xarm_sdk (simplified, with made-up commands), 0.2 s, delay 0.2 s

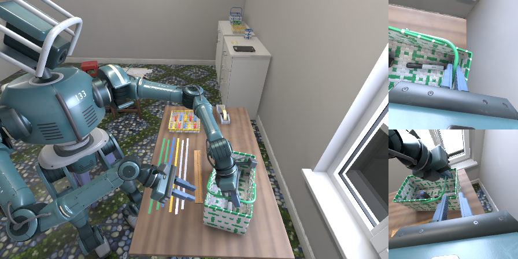R 546 176 206, 64 58 -51, 65 -76 -4, 26. L 650 296 144, 47 2 -88, 50 -83 24, 7. Camera 821 -81 770, -56 54 -63, 69 72 1
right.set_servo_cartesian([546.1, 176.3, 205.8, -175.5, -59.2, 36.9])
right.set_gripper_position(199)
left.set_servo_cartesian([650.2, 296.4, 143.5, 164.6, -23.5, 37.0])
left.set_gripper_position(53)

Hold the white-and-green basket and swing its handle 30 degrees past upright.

right.set_servo_cartesian([570.4, 210.4, 170.4, -181.5, -59.8, 33.3])
left.set_servo_cartesian([650.1, 296.4, 143.5, 164.5, -23.5, 37.0])
left.set_gripper_position(0)
